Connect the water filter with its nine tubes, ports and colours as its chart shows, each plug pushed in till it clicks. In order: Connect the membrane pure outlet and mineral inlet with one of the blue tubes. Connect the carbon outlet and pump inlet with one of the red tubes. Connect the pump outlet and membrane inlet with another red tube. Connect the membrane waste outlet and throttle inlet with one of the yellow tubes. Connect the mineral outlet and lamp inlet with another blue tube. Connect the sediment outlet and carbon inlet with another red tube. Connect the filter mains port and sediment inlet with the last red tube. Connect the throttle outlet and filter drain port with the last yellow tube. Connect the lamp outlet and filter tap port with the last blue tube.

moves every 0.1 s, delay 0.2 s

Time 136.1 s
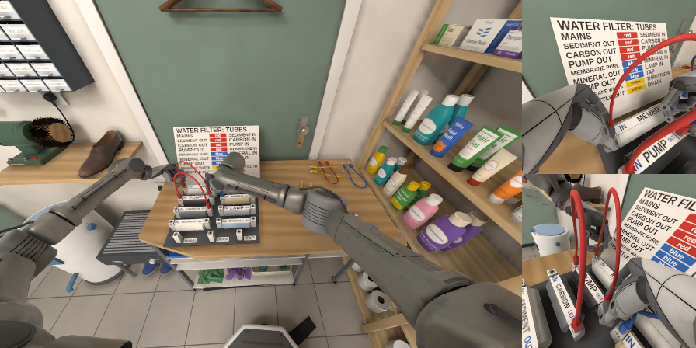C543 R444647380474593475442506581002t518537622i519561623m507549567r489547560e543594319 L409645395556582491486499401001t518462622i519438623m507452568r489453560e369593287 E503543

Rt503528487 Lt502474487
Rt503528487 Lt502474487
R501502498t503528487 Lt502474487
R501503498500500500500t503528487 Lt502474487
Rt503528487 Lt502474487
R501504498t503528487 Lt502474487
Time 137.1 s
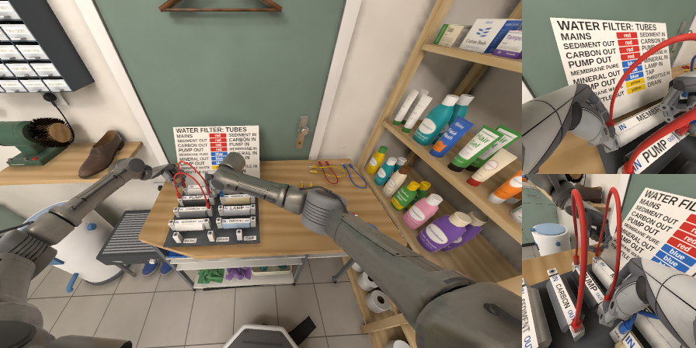C543 R443647380475594475441505581002t517537622i519561623m507549567r489547560e543594318 L409645394556582491486499401001t518462622i519438623m507452568r489453560e369593286 E503543

R501508498499500499500t503528487 Lt502474487
Rt503528487 Lt502474487
R501507498t503528487 Lt502474487
R501500500500500500500t503528487 Lt502474487
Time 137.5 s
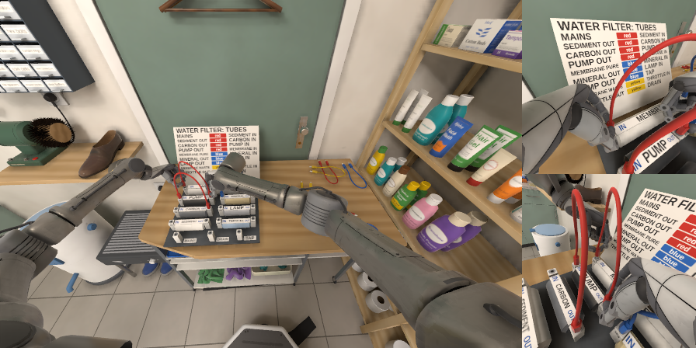C542 R443647380475594476442505581002t517537622i519561623m507549567r489547560e542594319 L409645395556582492486499401001t518462622i519438623m507452568r489453560e369593287 E503543

Rt503528487 Lt502474487
R501500499t503528487 Lt502474487
R501500499t503529487 Lt502474488
Rt503529487 Lt502474488
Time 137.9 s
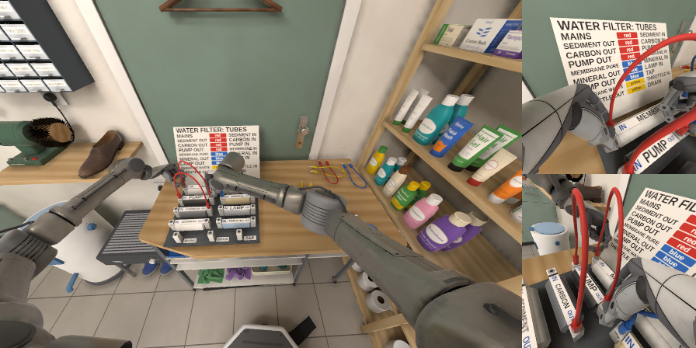C543 R443647380476594476442506581002t517537622i519561623m507549567r489547560e542593319 L409645395556582491486499401001t518462622i519438623m507452568r489453560e369593287 E503543

Rt503529487 Lt502474487
R501502499t503529487 L501502499t502474487
R501504499t503529487 L501507499t502474487
R501506499t503529487 L501509499t502474488
R501509499t503528487 L501510499t502474488
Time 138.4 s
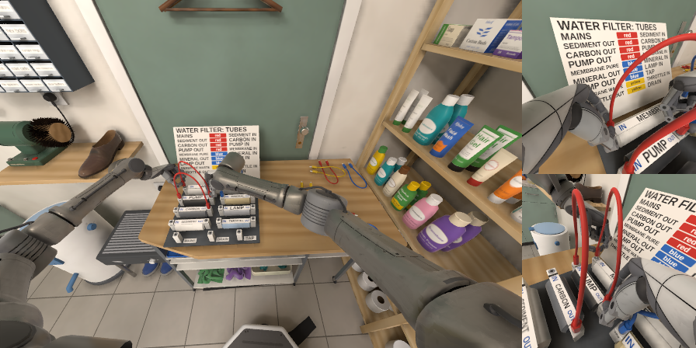C543 R443647380476594476442506581002t517537622i519561624m507549567r489547560e543594318 L409645394556582491486499401001t518462622i519438623m507452568r489453560e369593286 E503543

R501511499t503528487 L501510499t502474488
R501514499t503529487 L501511500t502474488
Rt503528487 L501511500t502474488
R501513500t503529488i505475484 Lt502474488
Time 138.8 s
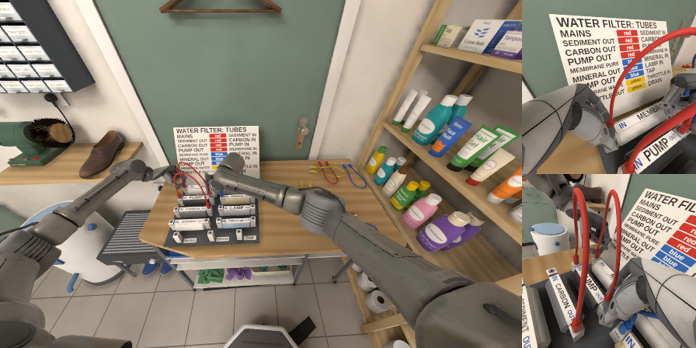C542 R443647381475594476442505581002t517537622i519561623m507549567r489547560e541594319 L409647395556582492486500401001t518462622i519439623m507452568r489453560e370594288 E503543

Rt503529487 Lt502474488
Rt503529487 Lt502474488
Rt503529486 Lt502473488
Rt504529486 Lt502473488
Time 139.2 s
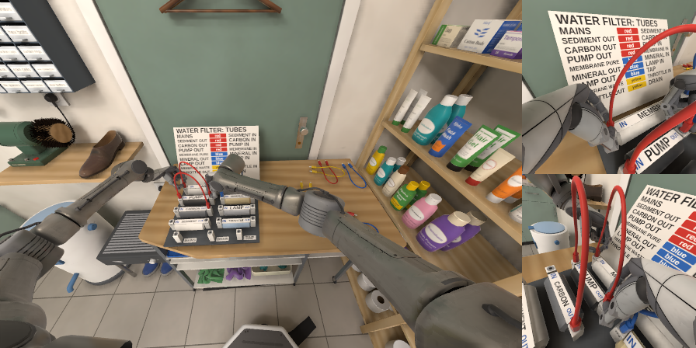C542 R443649381476594476442505581002t517536622i520560623m507549567r489547559e540594319 L409648396556582492486499401001t518463621i519439623m507452568r489453560e370595288 E503543

Rt503529486 Lt502473488
Rt503529487 Lt502473488
Rt503529487 L500505498t502473488
Rt503529487 L500506499t502473488
Rt504529487 L501507499t502474488i505525484
Rt504529486 L501508499t502473488
Rt503529486 L501509499t502473488
Rt503529486 Lt503473488
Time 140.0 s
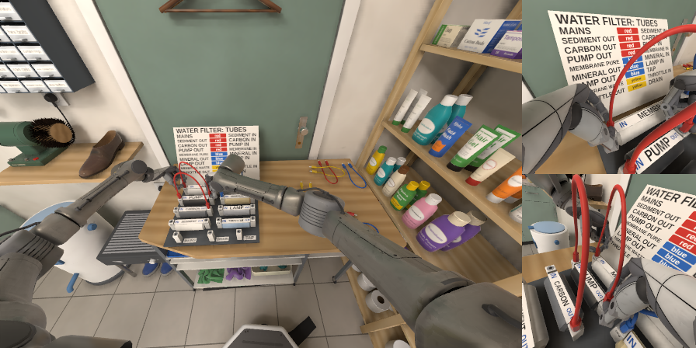C542 R443649381476594476442505581002t517536622i520560623m507549567r489547559e540594319 L409648396556582492486499401001t518463621i519439623m507452568r489453560e370594288 E503543

Rt503529486 Lt503473488
R500505499499500501500t503529487 Lt503473488
Rt503529487 L500509498t503473488
Rt503529486 Lt503473488
Rt503529486 Lt503473488
Rt503529486e501497502 Lt503473488
R500507499t503529487 Lt503473488
